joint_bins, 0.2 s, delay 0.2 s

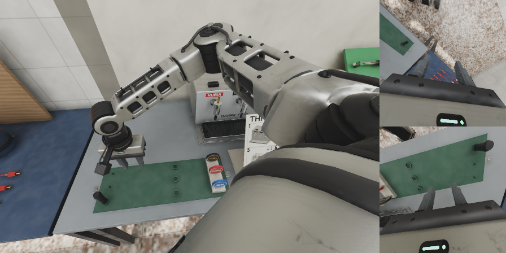R joints 90 25 -112 102 85 -69 112, 403 -77 900, -1 -1 -100, 57 82 -1, 40. L joints 116 78 -88 121 110 -111 46, 320 329 1159, 1 0 -100, 0 100 0, 61. Torso joints 469. Base. Head -42 47. Camera 100 -53 1342, 51 -45 -73, -66 -75 0

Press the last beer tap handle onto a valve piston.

121 98 130 94 133 127 124 93 129 128 128 127 129 127 128 141 127 128 128 128 128 128
